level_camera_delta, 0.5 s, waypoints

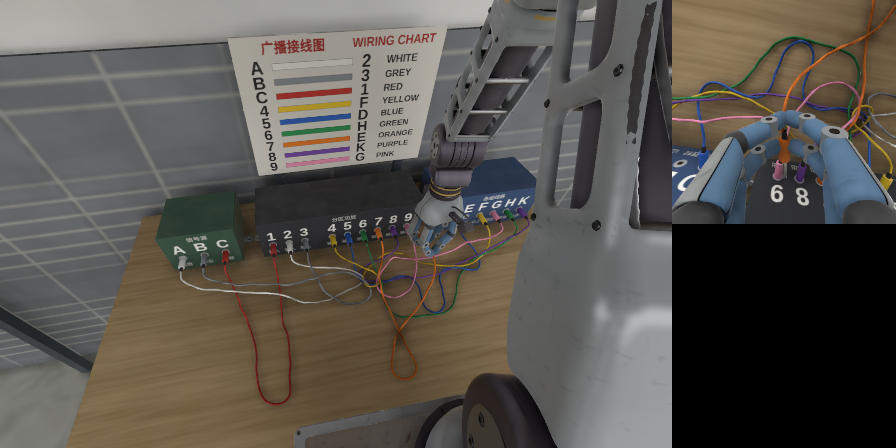R 214 543 447, 2 100 -6, -93 -1 -38, 0, tips 18 -2 147, 18 7 148, -18 11 146, -18 -11 146. Base. Head -10 47. Camera 637, 0 73 68, 100 0 0

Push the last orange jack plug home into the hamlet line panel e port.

R642520545500524499500t500531477i500455464m500459471r500541471 B500500500
